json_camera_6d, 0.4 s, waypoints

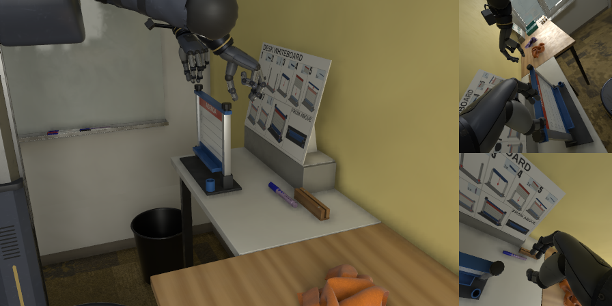R 37 -151 1140, 0 93 36, 98 -7 17, 29, tips 14 25 124, 24 68 125, 6 68 125, -10 42 60, -21 40 54. L -117 -236 1364, 8 95 31, -50 -23 84, 36, tips 15 -21 125, 24 -72 125, 6 -72 126, -10 -40 66, -22 -39 60. Camera 571, 0 -93 -36
{"right": {"position": [0.037, -0.151, 1.140], "rotation": [-0.181, -0.356, 0.917, 0.984, -0.069, 0.167], "gripper": 0.029, "thumb": [0.014, 0.025, 0.124], "index": [0.024, 0.068, 0.125], "middle": [0.006, 0.068, 0.125], "ring": [-0.010, 0.042, 0.060], "little": [-0.021, 0.040, 0.054]}, "left": {"position": [-0.117, -0.236, 1.364], "rotation": [-0.865, 0.215, -0.453, -0.496, -0.232, 0.837], "gripper": 0.036, "thumb": [0.015, -0.021, 0.125], "index": [0.024, -0.072, 0.125], "middle": [0.006, -0.072, 0.126], "ring": [-0.010, -0.040, 0.066], "little": [-0.022, -0.039, 0.060]}}

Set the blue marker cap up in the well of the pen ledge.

{"right": {"position": [0.123, -0.036, 1.124], "rotation": [-0.280, -0.347, 0.895, 0.960, -0.120, 0.253], "gripper": 0.029, "thumb": [0.015, 0.025, 0.125], "index": [0.024, 0.068, 0.125], "middle": [0.006, 0.069, 0.125], "ring": [-0.010, 0.040, 0.066], "little": [-0.021, 0.039, 0.059]}, "left": {"position": [-0.166, -0.109, 1.325], "rotation": [-0.587, 0.327, -0.740, -0.760, 0.090, 0.643], "gripper": 0.035, "thumb": [0.015, -0.021, 0.125], "index": [0.024, -0.072, 0.125], "middle": [0.006, -0.072, 0.126], "ring": [-0.010, -0.040, 0.065], "little": [-0.022, -0.040, 0.060]}}
